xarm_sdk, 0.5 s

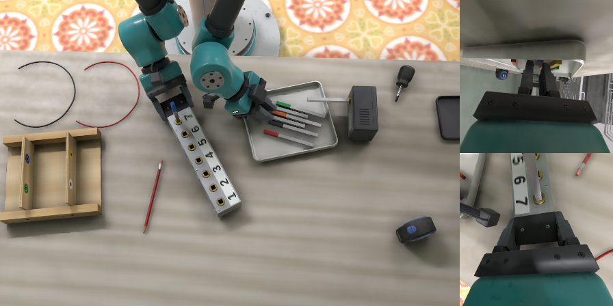R 671 -74 24, 73 34 -59, 42 -91 0, 60. L 696 138 30, 24 63 -74, -93 36 0, 14. Camera 1185 68 1140, -33 -2 -94, 5 100 -3
right.set_servo_cartesian([671.2, -74.1, 24.2, -179.9, -53.6, 24.8])
right.set_gripper_position(542)
left.set_servo_cartesian([695.7, 137.9, 30.2, -180.0, 42.1, -110.9])
left.set_gripper_position(129)

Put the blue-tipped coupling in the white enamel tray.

right.set_servo_cartesian([671.5, -74.2, 23.3, -180.0, -53.5, 24.6])
right.set_gripper_position(452)
left.set_servo_cartesian([688.2, 117.9, 86.6, -178.4, 19.7, -99.7])
